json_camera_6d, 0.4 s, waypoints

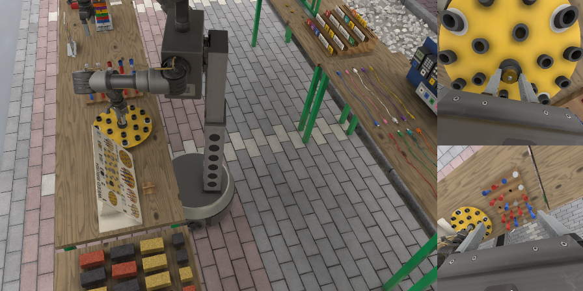R -686 -633 2002, -4 65 75, 0 -76 66, 110. L -527 -139 2024, -4 66 75, -71 -55 43, 37. Base. Camera 2343, 4 -65 -75
{"right": {"position": [-0.686, -0.633, 2.002], "rotation": [-0.999, -0.030, -0.032, 0.001, -0.755, 0.655], "gripper": 0.110}, "left": {"position": [-0.527, -0.139, 2.024], "rotation": [-0.699, 0.519, -0.492, -0.714, -0.549, 0.435], "gripper": 0.037}, "base": [0.000, 0.000, 0.000]}

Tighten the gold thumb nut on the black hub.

{"right": {"position": [-0.686, -0.633, 2.002], "rotation": [-0.999, -0.030, -0.033, 0.001, -0.756, 0.655], "gripper": 0.110}, "left": {"position": [-0.526, -0.139, 2.024], "rotation": [0.119, 0.754, -0.646, -0.992, 0.062, -0.111], "gripper": 0.037}, "base": [0.000, 0.000, 0.000]}
